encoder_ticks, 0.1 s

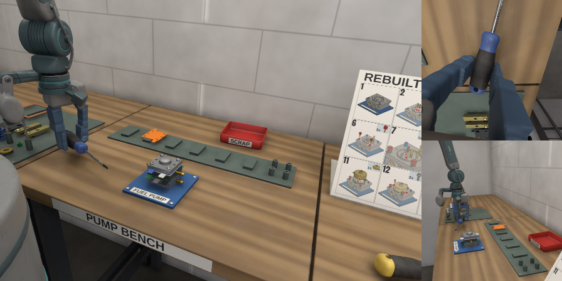R joints -18 34 132 1 13 -54, 400 121 43, 0 1 -100, -94 33 0, 31. Torso joints 290. Base. Camera -52 -417 372, 85 30 -43, 36 -93 7
1844,2440,3555,2065,2194,1433,31,290,0,0,2048

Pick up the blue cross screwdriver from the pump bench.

1893,2381,3553,2192,2237,1245,0,291,0,0,2048
